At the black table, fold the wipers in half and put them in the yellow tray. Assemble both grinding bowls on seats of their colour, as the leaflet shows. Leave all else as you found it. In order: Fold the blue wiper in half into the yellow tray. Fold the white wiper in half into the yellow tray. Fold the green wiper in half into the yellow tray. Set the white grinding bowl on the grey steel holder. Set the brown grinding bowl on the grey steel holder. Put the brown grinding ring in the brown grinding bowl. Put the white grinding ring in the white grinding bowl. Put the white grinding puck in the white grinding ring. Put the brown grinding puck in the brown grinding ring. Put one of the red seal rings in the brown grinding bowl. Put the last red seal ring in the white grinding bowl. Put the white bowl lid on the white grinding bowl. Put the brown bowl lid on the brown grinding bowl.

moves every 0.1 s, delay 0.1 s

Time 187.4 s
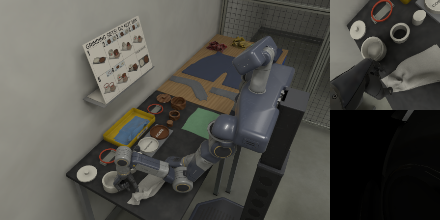C539 R503787471469595497416474548000t514529624i518543623m506545563r490543556l478542551e585764522 L462780445547584473573446458028t515483624i515424625m506456574r490460566l478461560e522760444

L501505500
L502505500
L502505501
L501504501
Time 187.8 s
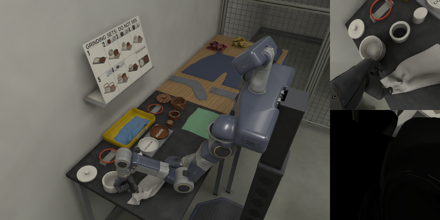C539 R503787471469595497416474548000t514529624i518543623m506545563r490543556l478542551e585764522 L462782444547584473573446458028t515483624i515424625m506456574r490460566l478461560e523760443

L501504500
L501505500
L502505500
L502503500
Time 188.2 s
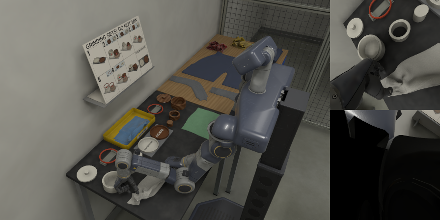C539 R503787471469595497416474548000t514529624i518543623m506545563r490543556l478542551e585764522 L462785445547584473573446458028t515483624i515424625m506456574r490460566l478461560e524761443

L501502500
hold
hold
hold
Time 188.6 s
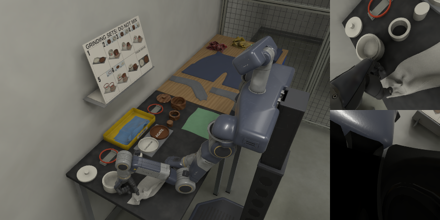C539 R503787471469595497416474548000t514529624i518543623m506545563r490543556l478542551e585764522 L462786444547584473573446458028t515483624i515424625m506456574r490460566l478461560e525761443

L502499500
L503499500
L503499499
L504499499
L505499498
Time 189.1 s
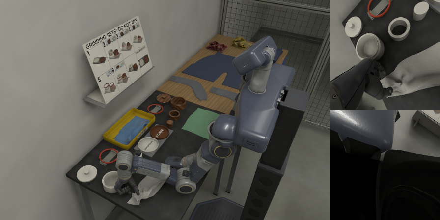C539 R503787471469595497416474548000t514529624i518543623m506545563r490543556l478542551e585764522 L463786444547584473573446458028t515483624i515424625m506456574r490460566l478461560e525761443

L505500498
L504500498
L503499499
L503499499
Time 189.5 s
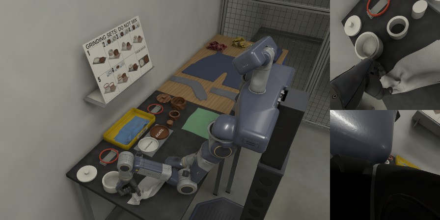C539 R503787471469595497416474548000t514529624i518543623m506545563r490543556l478542551e585764522 L465786443547584473573446458028t515483624i515424625m506456574r490460566l478461560e526762443

L503499499499500500500
hold
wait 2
Lt500495500i500505500
L501499501
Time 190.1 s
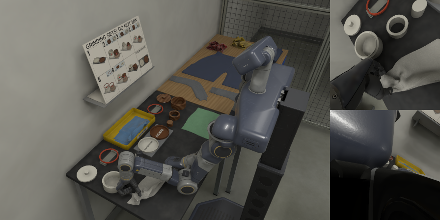C539 R503787471469595497416474548000t514529624i518543623m506545563r490543556l478542551e585764522 L465786443547584472573445459028t515483624i515424625m506456574r490460566l478461560e527762443

Lt500495500i500505500
Lt500495500i500505500
Lt500496500i500505500
Lt500496500i500505500
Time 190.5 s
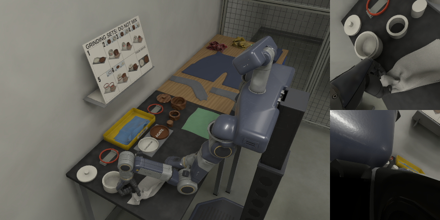C539 R503787471469595497416474548000t514529624i518543623m506545563r490543556l478542551e585764522 L465786443547584472573445459019t515477625i515430625m506456574r490460566l478461560e527762443

Lt500495500i500505500
Lt500495500i500505500
Lt500495500i500505500
Lt499495500i500505500
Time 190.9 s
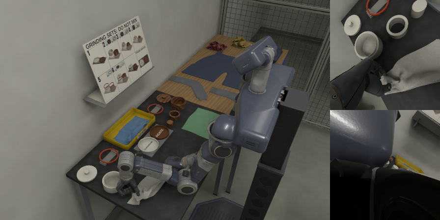C539 R503787471469595497416474548000t514529624i518543623m506545563r490543556l478542551e585764522 L465786443547584472573445459010t515471625i515436626m506456574r490460566l478461560e527762443

Lt499495500i500506500
Lt500495500i501506500
Lt500495500i501506500
Lt500495500i501506500
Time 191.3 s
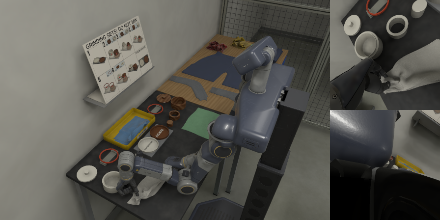C539 R503787471469595497416474548000t514529624i518543623m506545563r490543556l478542551e585764522 L465786443547584472573445459001t515466625i516443626m506456574r490460566l478461560e527762443

Lt500494500i501506499
Lt500494499i501506498
Lt500492499i501506498
Lt500494499i500504499
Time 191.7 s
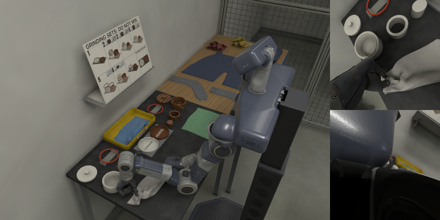C539 R503787471469595497416474548000t514529624i518543623m506545563r490543556l478542551e585764522 L465786443547584472573445459000t515462625i517446626m506456574r490460566l478461560e527762443

Lt501490497i501510497m500500499r500500498l501500499
Lt502484494i503517494m500500497r500500497l501500497
Lt502482493i503519493r500500497
L500499501m500500497r500500497l501500497
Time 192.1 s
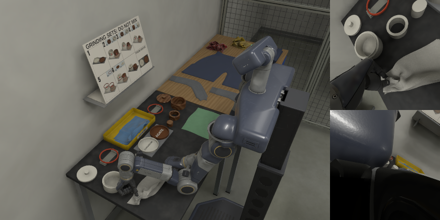C539 R503787471469595497416474548000t514529624i518543623m506545563r490543556l478542551e585764522 L465786443547584472573445459000t515461625i517446626m506456573r490460565l479461558e527762443

Lm500500497r500500497
Lm500500497r500500497l501500498
Lt504482494m500500497r500500497l500500498
Lm500500497l500500498
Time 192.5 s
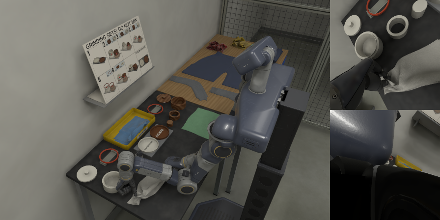C539 R503787471469595497416474548000t514529624i518543623m506545563r490543556l478542551e585764522 L465786443547584472573445459000t511458624i523452625m506456569r490460561l479461555e526762443

L500499501i497513494m500500497r500499497l500499498
L500499501501499500500m500500497l500499498
Lt509486496i499514494m500500497
L501499500500500500500m500499498r499499499l500499499
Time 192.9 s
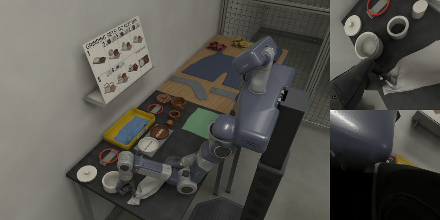C539 R503787471469595497416474548000t514529624i518543623m506545563r490543556l478542551e585764522 L464786443547584473573446459000t505455623i517451625m506456565r490460558l479460552e526762443

Lm500499498
L500499501t512485496r500499499l500499499
Lt512484496r500499499
hold
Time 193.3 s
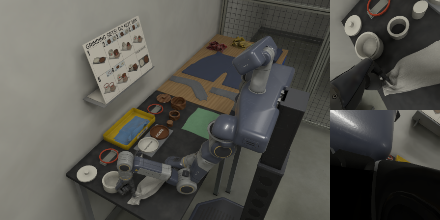C539 R503787471469595497416474548000t514529624i518543623m506545563r490543556l478542551e585764522 L464786443547584473573446459000t504456623i517452625m506455563r490459557l478459551e526762443

Lr500498499
hold
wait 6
L501497500
L501494500501500501500
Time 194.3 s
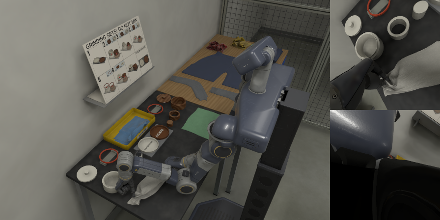C539 R503787471469595497416474548000t514529624i518543623m506545563r490543556l478542551e585764522 L464786444547584473573445459000t504456623i517452625m506455563r490457556l478459551e526762443

L501491500501500502500
L502489499501500502500
L502488499501500502500
Ri506473482 L502488499502500503500
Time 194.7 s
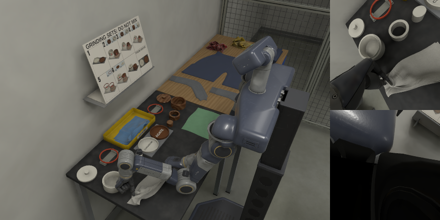C539 R503787471469595497416474548000t514529624i518543623m506545563r490543556l478542551e585764522 L464782443545585475574448458000t504456623i517452625m506455563r490457556l478459551e525761443

L503487498502500503500
L503487498502500503500
L503487499502500504500
L503488499502500504500
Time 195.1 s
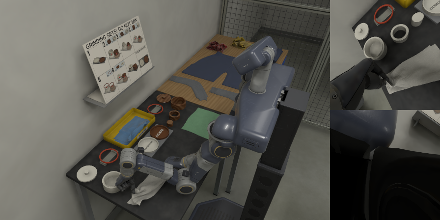C539 R503787471469595497416474548000t514529624i518543623m506545563r490543556l478542551e585764522 L464777443541588477577453456000t504456623i517452625m506455563r490457556l478459551e525761443

L503488498502500504500
L504488497502500504500
L504488497503500505500e502501494
L504488498503500505500e502502488
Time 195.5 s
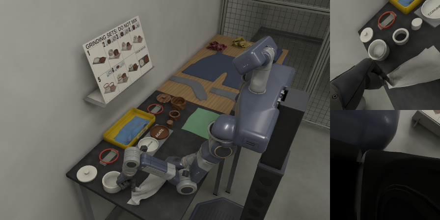C539 R503787471469595497416474548000t514529624i518543623m506545563r490543556l478542551e585764522 L465772442535592480580460455000t504456623i517452624m506455563r490457556l478459551e526762442

L504488497503500505500e503502487
L505488497503500505500e503501488
L505489498503500505500
Rt505534486 L505491498503500504500
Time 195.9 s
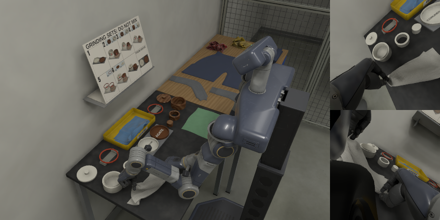C539 R503787471469595497416474548000t514529624i518543623m506545563r490543556l478542551e585764522 L466767440527595485583469453000t504456623i518453624m506455563r490457556l478459551e527762437

L504493498502500503500
L503495499501500502500
hold
L501499500500500501500
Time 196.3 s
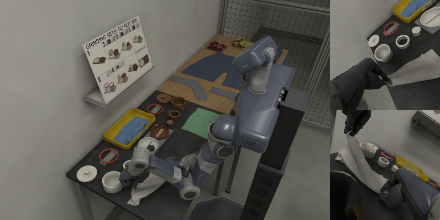C539 R503787471469595497416474548000t514530624i518543623m506545563r490543556l478542551e585764522 L467765440523596487584473452000t504456624i518453624m506455563r490457556l478459551e528763437

L501499500
hold
L501498500
L503496500500500501500e500500488
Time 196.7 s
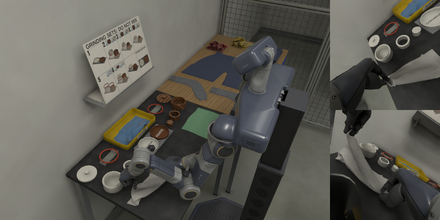C539 R503787471469595497416474548000t514530624i518543623m506545563r490543556l478542551e585764522 L467765440523597487584474452000t504456624i518453624m506455563r490457556l478459551e528763437

L506493501501500501500e503500478
L509491500501500502500e504499474
L511489500501500502500e505498474
L513488500502500502500e505497475
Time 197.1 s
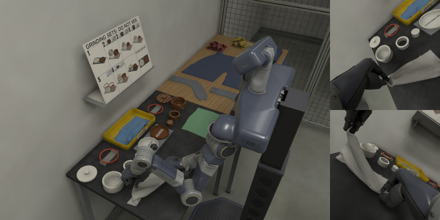C539 R503787471469595497416474548000t514530624i518543623m506545563r490543556l478542551e585764522 L470762440520597488584476452000t504456624i518453624m506455563r490457556l478459551e529763429

L513489499502500503500e507498478
L514491498502500503500e508499483
L514492497502500502500e509500488
L514494495502500502500e510501493
